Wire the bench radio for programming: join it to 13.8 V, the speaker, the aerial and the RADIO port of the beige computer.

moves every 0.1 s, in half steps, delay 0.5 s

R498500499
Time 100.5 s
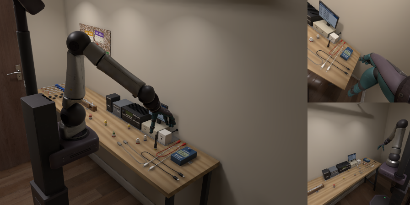C524 R514661545500600500572500570096t515488623i521606624m504606625r487607622l472604602e425560533

hold
Ri501500500r500489501l500498501
Ri502500500m501500500r500458494l502476507
Rm502500500r502436467l506446496
Rm502500500r503449447l507439468
Ri501500500r502476456l504462454
Rl502488463
Rl500500483
Rt500501500i500499500m500499500r500501495l501500494
R500496500t500512501i500485501m500488500
R500494500i500485501
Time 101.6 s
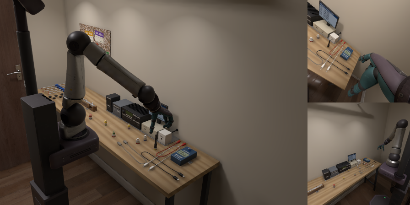C524 R514661545500600500572500570096t515488623i523606624m506606625r489543591l477551598e425560533

Rt500514501i500487500m500488500r500500499
R498496499t500512500i500489500m500488500
Rt500513500i500488500m500488500
R498498499t500513500i500488500m500488500
Rt500512500i500488500m500488500
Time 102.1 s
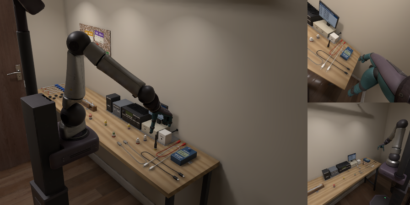C524 R514661545500600500572500570096t515491624i524601625m506603625r490540567l479539560e425560533

Rt500510500i500488500m500488500
Rt500509500i500495500m500488500
Rt500508500i500496500m500495500 B501504500
Rt500503500i500498500m500496500 B504513499
Ri500499500 B508524498
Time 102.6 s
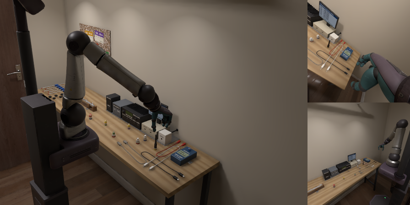C524 R514661545500600500572500570054t515512624i524579625m506583625r490540566l479539559e424560534

Rt501511497i499493498m500492498r500500498l500500499 B511535497
Rt500504499i500498499m500498499r500500499l500501500 B514544497
Rt500500501i500501500m500501500r501500500l500500501 B516552497
Rt499495501i501503501r500500501l500500501 B518558496
B519562495
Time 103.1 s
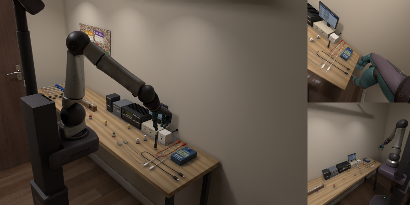C524 R513661546500600500572500570029t515525625i524568626m506569626r490540566l479539559e423560535

Rt500499500 B520564495
B520565496
B520563496
B519560496
B517554496
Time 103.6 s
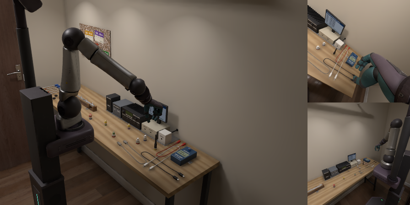C524 R502660568500600500573500569025t515527624i524567625m506567625r490540566l479539560e412560558

B515548496
B512539497
B509530498
B506519499
hold
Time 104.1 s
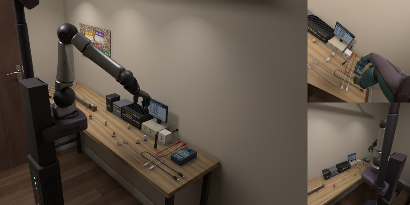C524 R487660598500600500574500568026t515526624i524567625m506567625r490540566l479539560e397560589

hold
hold
hold
hold
hold
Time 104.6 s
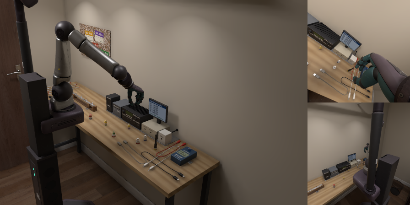C524 R478660615500600500574500567026t515526624i524567625m506567625r490540566l479539560e388560607

hold
hold
hold
R499502502
R502510513502502501500
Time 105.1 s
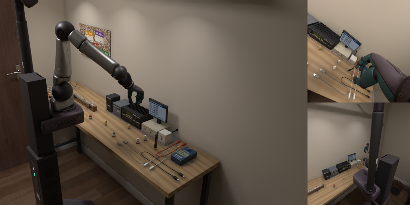C524 R478660614500600500574500567026t515526624i524567625m506567625r490540566l479539560e388560607

R505522528502504501500
R508536546503508502500
R509550565505510503500
R506562584506514506500e543510485
R499574600506516506500e550514485
R488582615508520507500e559518485
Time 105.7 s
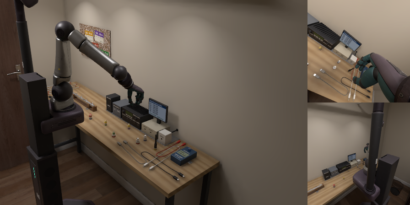C524 R478661615500600500575500567026t515526624i524567625m506567625r490540566l479539560e388560607

R475588626508522507500e566522489
R460590631507524508500e573526493
R443588633507526508500
R426584631507526508500
R410578624505528507500
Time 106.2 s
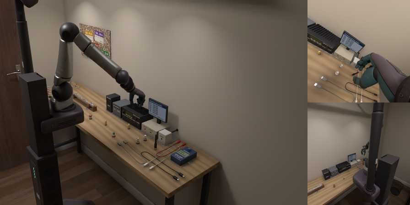C524 R480671629497600503579500561026t515526624i524567625m506567625r490540566l479539560e395562605

R398568612503526506500
R388558597503526504500
R382546583503524504500e581550527
R380536566502522501500e577552530
R386524548503520499500e572554531
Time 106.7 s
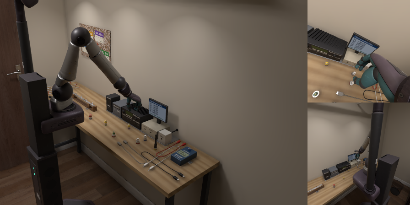C524 R472689655492599509588503547026t515526624i524567625m506567625r490540566l479539560e410567603

R394514534502518497500e563552535
R405506522503516495500e556548536
R416500515503512495500e548544534
R430496506503510495500e540540532
R443492503503508495500e533532528
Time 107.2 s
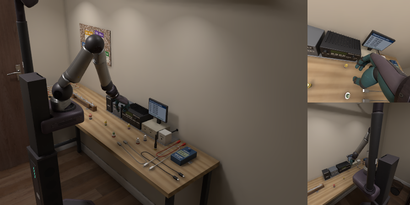C524 R450701675490599513595505531026t515526624i524567625m506567625r490540566l479539560e427576608

R457492499502506497500e525526521
R471494498e514518515
R483496497501502498500e509510508
hold
hold
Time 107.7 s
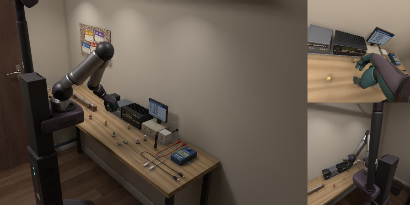C524 R431703681495599516598502520026t515526624i524567625m506567625r490540566l479539560e438586615

hold
hold
hold
hold
R497498496
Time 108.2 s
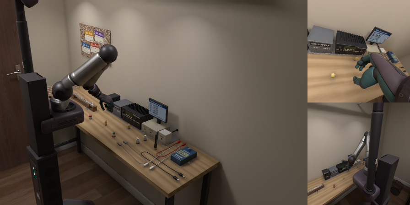C524 R426702681497599517598500518026t515526624i524567625m506567625r490540566l479539560e441590618

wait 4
R513502485500506500500t500504500i500499500m500499500
R530506471500512500500t501511498i499495499m500496499r500500498l500500498
R555512451500520500500t500505499i499498500m500498500r500500499l500500499
R573518436500526500500t501511497i499494499m500494498r500500498l501500498e501504436
R591522420498532499500t499495501i500501501m500501501r500500501l501500501e499506424
R602524408498536499500e497508420
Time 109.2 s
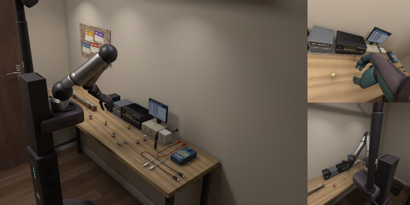C524 R425702681497599517598500517026t515526624i524567625m506567625r490540566l479539560e441590618

R610526403498538499500e492508420
R612526400498540499500e489508425
R612526400498540499500e489512434
R612526403498540499500e492514441
R612526403498540499500e494516449
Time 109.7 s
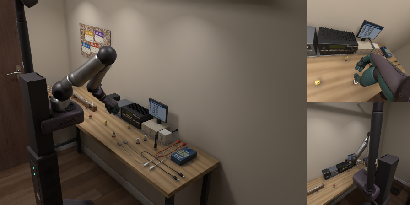C524 R438705670500599517600500502014t515534623i523563625m506564625r490540565l479539559e441590608

R612526403498542499500e499520456
R613526401497542498500e501522462
R612526403497540498500e506524469
R612528403498540499500e509528473
R614526404497540501500e513530477
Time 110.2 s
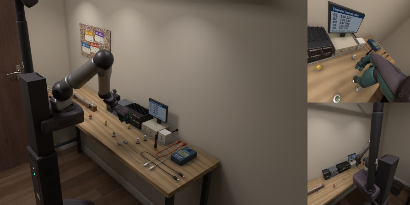C524 R462711651504599515597500474021t514529624i523565626m506566626r490540566l479539560e439591593

R614528404497540501500e518536480
R614526404497540501500e520540484
R613526405498540499500e523546488
R610526406498540499500e526550491
R601522415498538499500e526550494
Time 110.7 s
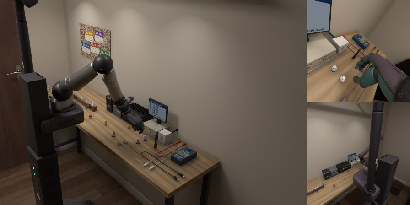C524 R485716631508599512586499448021t514529624i523565626m506566626r490540566l479539560e440596585

R588518426498532499500e525548496
R568514444498524499500
R549510459498518499500
R528506475498512499500
R515502486
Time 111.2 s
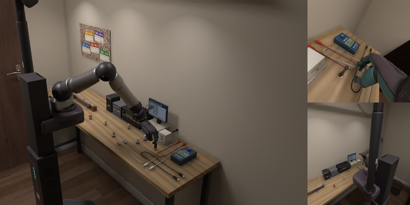C524 R508722611510599508568499427021t514529624i523565626m506566626r490540566l479539560e444604582

hold
hold
R498498499
R498498499500500500500
hold
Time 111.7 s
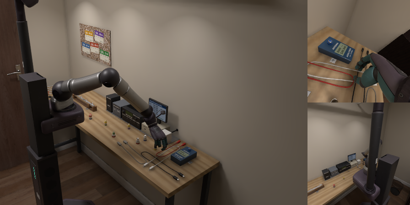C524 R521725601511599505556498417021t514529624i523565626m506566626r490540566l479539560e448612582

hold
hold
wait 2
R495496502
hold
hold
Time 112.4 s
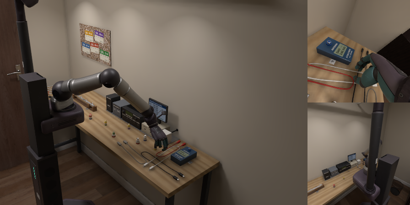C524 R521725601511599505555498417021t514529624i523565626m506566626r490540566l479539560e448612582

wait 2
R503510506498494503500t501503499i500498499m500498499
R510522510497486505500t501510497i500494498m500495498r500500498l500500499
R516544516493480508500t501504499i500497499m500498499r500501500l500500499
R518558517493478508500t501509498i500495499m500496499r500500498l500500498
R513564514494482506500t501514495i499493498m500493497r500500497l500500497
R507556508t502516494i499492498m500492497r500500497l501500497
R501540503t499491503i501505502m500503502r500500502l500500502
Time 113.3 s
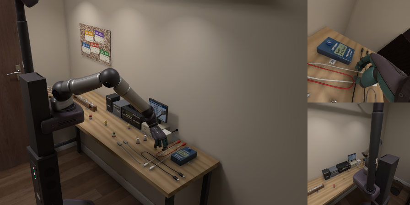C524 R521725601511599505556498417020t515529624i523564625m506565625r490540566l479539560e448612582

R497528501500498500500r500500502
R497516501r500500502
Rr500500502
R497502501
Rr500500501
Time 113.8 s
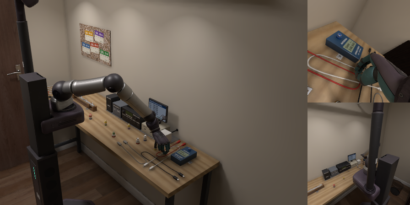C524 R525736604505600502566498425000t516546619i523555623m506556622r490540563l479539556e453621585

hold
hold
R498500499
R497502501
R497504501
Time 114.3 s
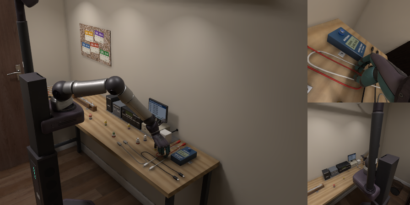C524 R524740604505600502567498425016t515532624i524562626m506562625r490540566l478539559e454624586

R497506501
R497506501
R497506501
R497498501
hold
Rm501500500
hold
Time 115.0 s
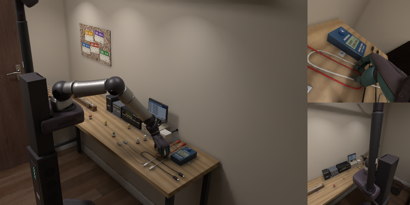C524 R525741604505600502566498425016t515531624i524562626m506562625r490540566l478539559e454624586

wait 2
R499498497t500504500i500494499m500495500
R500498496498500499500i500494500
Rt500504500m499495500
Rt500504500i500495500m499495500
Rt500504500i500494500m500495500
Rt500504500i500494500m500495500
Rt500504500i499494499m500495500
R497498501t500505500i499494499m500495500
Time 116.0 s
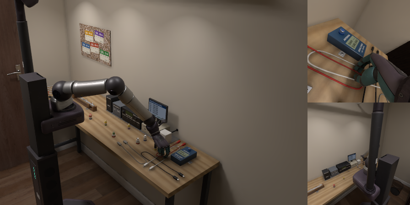C524 R525741604505600502566498425009t515534624i524558625m507559625r490540566l478539559e454624586

R496492500t500507500m500494500
R491486500m500494499
R484472496500498500500t500509497m499496498r500500499
R472460489t501514495i498495498m499493496r500500497l500500498
R454460479500494500500t501517494i498494498m499491495l501500497
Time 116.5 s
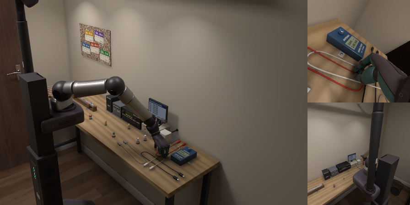C524 R525741603505600502566498425000t515537625i524551626m506553626r490540566l478539559e454624586

R437470469500492500500r500500497
R425486462500490500500r500500497l501501497
R420498462500488500500r500500497e466468458
R430512465r500500497l500500498e474486460
R445520471500494500500r500500497l500500498
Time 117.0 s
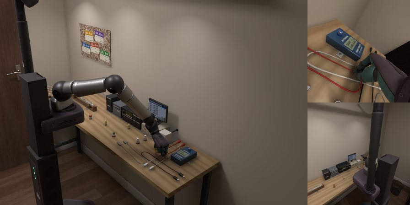C524 R523737603505600501567498426000t515539626i524548625m506551627r490540565l478539559e452621585

R464524482502496501500l500500498
R477522487r500501497l500501498
R487514495l500501498
R493508496
Rr499501499l500501499
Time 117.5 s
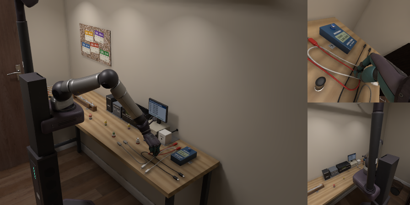C524 R510734596505600502572497430000t515540625i523546624m508551627r490540560l479540555e446612578

hold
Rr499502499
hold
hold
Rt501513495i499498499m498494496
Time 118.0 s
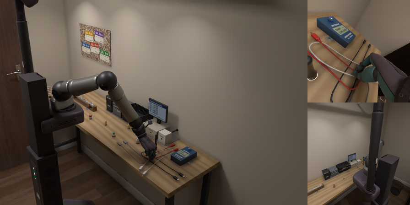C524 R505738593505600503573498432000t515540625i523546624m508551627r491541557l478541552e445614575

Rt501503498i501507501m499503498r500499502l501499503
Rt501491499i501517502m499513499r500498505l501498507
Rt501486499i501520501m500515499r500498509l500499505
Rt500485500i500518500m500514500l500499503
Rt500492500i499508500m500506500l500500502
Rr500500502
hold
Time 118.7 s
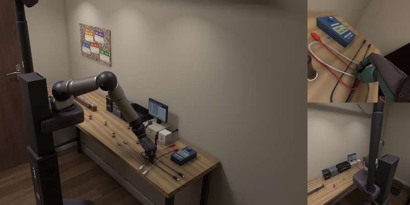C524 R505739593505600502573498432000t515540624i523549625m507554626r490542557l478541553e445614575

Ri500499500l501500501
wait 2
Rl500499501
R497488501
R499470502
R508444509499504497500
